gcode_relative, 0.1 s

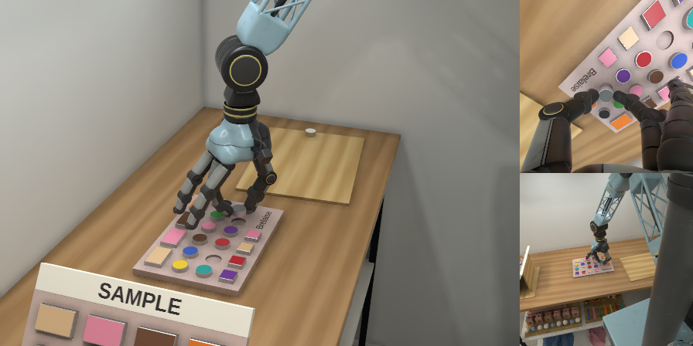R 704 35 56, 0 1 -100, 84 54 0, 24, tips 0 -25 176, 30 108 169, 0 22 178, -30 108 169. Camera 584 1146 694, 7 -89 -46, -100 -9 3

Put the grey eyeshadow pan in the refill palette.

G91 G1 X0.0 Y-0.1 Z-4.9 A-0.3 B-0.1 C0.0 S8.8
